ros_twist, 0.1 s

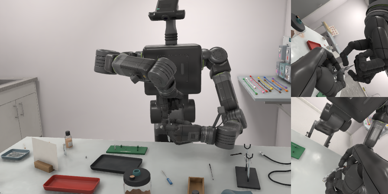R 435 -38 187, -6 2 -100, -96 29 7, 4, tips 17 32 106, 18 58 108, 6 45 63, -10 42 56, -22 42 50. L 434 -48 172, -67 -72 18, -73 68 0, 0, tips 18 -35 106, 19 -55 108, 7 -45 63, -10 -43 56, -22 -42 51. Base. Camera 1378 -68 502, -97 -5 -24, -4 100 -4

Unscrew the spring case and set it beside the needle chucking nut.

right_twist: {linear: {x: 0.012, y: 0.000, z: 0.000}, angular: {x: -0.01, y: -0.04, z: -2.16}}
right_gripper: {position: 0.009}
right_thumb: {thumb_x: 0.008, thumb_y: 0.011, thumb_z: -0.001}
right_index: {index_x: 0.000, index_y: 0.000, index_z: 0.000}
right_middle: {middle_x: 0.000, middle_y: 0.003, middle_z: 0.010}
right_ring: {ring_x: 0.000, ring_y: -0.005, ring_z: 0.023}
right_little: {little_x: -0.004, little_y: 0.003, little_z: 0.012}
left_twist: {linear: {x: 0.002, y: -0.004, z: -0.001}, angular: {x: 0.00, y: 0.00, z: 0.00}}
left_gripper: {position: 0.000}
left_thumb: {thumb_x: 0.000, thumb_y: 0.000, thumb_z: 0.000}
left_index: {index_x: 0.000, index_y: 0.000, index_z: 0.000}
left_middle: {middle_x: 0.000, middle_y: 0.000, middle_z: 0.000}
left_ring: {ring_x: 0.000, ring_y: 0.000, ring_z: 0.000}
left_little: {little_x: 0.000, little_y: 0.000, little_z: 0.000}
cmd_vel: {linear: {x: 0.000, y: 0.000}, angular: {z: 0.00}}
